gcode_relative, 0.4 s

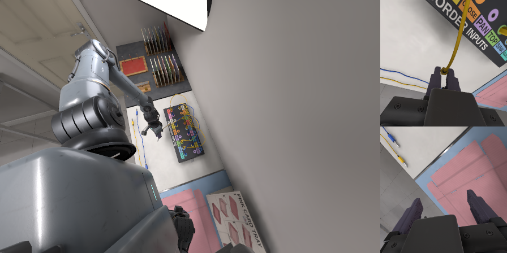R 39 -54 228, -22 17 -96, 78 -57 -28, 94. L 107 405 116, -10 -27 -96, 34 -91 23, 15. Head 64 68. Camera 185 51 994, 16 34 -93, 90 -44 0

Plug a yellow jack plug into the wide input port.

T2 G91 G1 X38.3 Y55.7 Z7.6 A11.3 B-22.2 C-11.9 S0.0
